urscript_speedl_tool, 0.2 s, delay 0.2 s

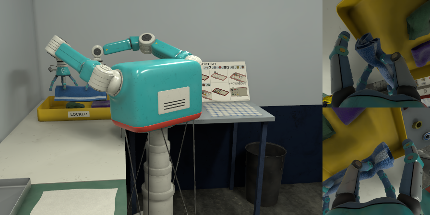R -365 395 1900, 0 100 -1, 40 -1 -92, 4, tips 0 -11 121, 75 0 122, 0 6 118, -76 0 122. L -563 392 1870, 1 100 -2, -41 2 91, 7, tips 0 11 120, 75 0 122, 0 -9 119, -75 0 122. Base. Camera 573, 0 26 97, 100 0 0

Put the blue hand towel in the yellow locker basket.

speedl(in_tool([-0.007, 0.000, 0.000, 0.03, 0.00, 0.05]), a=5) # right
rq_move(255) # right
set_thumb([0.000, 0.000, 0.000]) # right
set_index([0.000, 0.000, 0.000]) # right
set_middle([0.000, 0.000, 0.000]) # right
set_ring([0.000, 0.000, 0.000]) # right
speedl(in_tool([0.010, 0.006, -0.003, -0.01, 0.00, 0.02]), a=5) # left
rq_move(255) # left
set_thumb([0.000, 0.000, 0.000]) # left
set_index([0.000, 0.000, 0.000]) # left
set_middle([0.000, 0.000, 0.000]) # left
set_ring([0.000, 0.000, 0.000]) # left
set_base([0.000, 0.000, 0.00])
